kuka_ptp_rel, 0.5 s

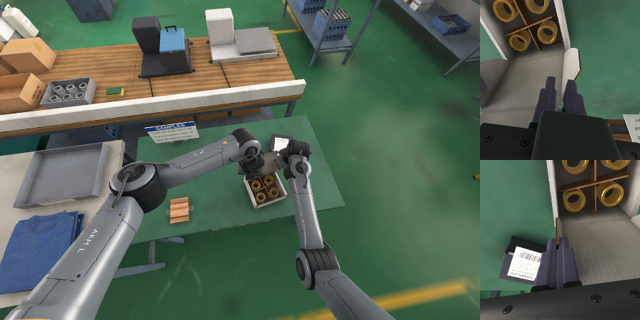R joints 20 -6 -2 78 13 -88 -34, 584 -188 984, 18 9 -98, -42 91 0, 2. L joints 68 2 -88 66 -73 -31 -36, 530 -42 1024, 22 -3 -97, 8 100 -2, 14. Torso joints 632. Base. Head 0 63. Camera 223 0 1745, 45 0 -89, 0 -100 0

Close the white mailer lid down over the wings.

R: PTP_REL {A1 6.13, A2 -0.98, A3 11.62, A4 -8.01, A5 -19.85, A6 -2.96, A7 -23.46}
R: GRIP(0.0)
L: PTP_REL {A1 4.28, A2 2.12, A3 1.23, A4 -4.60, A5 19.20, A6 17.00, A7 -38.54}
L: GRIP(0.0)
